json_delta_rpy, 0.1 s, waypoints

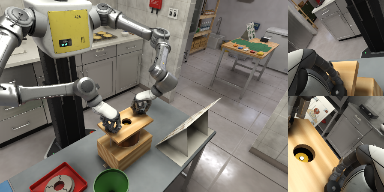R 599 -103 253, 0 0 -100, 90 44 0, 22, tips 15 32 134, 26 70 136, 6 70 135, -11 46 60. L 600 99 252, 1 -2 -100, 76 64 -1, 22, tips 15 -31 134, 26 -70 135, 6 -70 135, -11 -46 60. Base. Camera 1096 -489 865, -53 64 -56, 72 68 10

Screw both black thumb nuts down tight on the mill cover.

{"right": {"position": {"x": -0.7, "y": 1.3, "z": -0.2}, "rotation": {"roll": -0.4, "pitch": -0.3, "yaw": -19.9}, "grip": 0.07, "thumb": {"thumb_x": 3.0, "thumb_y": 33.7, "thumb_z": -13.0}, "index": {"index_x": -3.2, "index_y": -19.6, "index_z": -6.8}, "middle": {"middle_x": 0.5, "middle_y": -14.8, "middle_z": -6.6}, "ring": {"ring_x": 0.0, "ring_y": -0.8, "ring_z": 0.7}}, "left": {"position": {"x": 0.0, "y": -0.2, "z": 0.1}, "rotation": {"roll": 0.9, "pitch": 0.2, "yaw": -20.2}, "grip": 0.08, "thumb": {"thumb_x": 2.9, "thumb_y": -33.6, "thumb_z": -13.9}, "index": {"index_x": -2.8, "index_y": 17.8, "index_z": -6.1}, "middle": {"middle_x": 0.2, "middle_y": 16.7, "middle_z": -7.1}, "ring": {"ring_x": 0.0, "ring_y": 0.0, "ring_z": -0.1}}, "base": {"forward": -0.5, "left": 0.3, "turn_left": 0.0}}
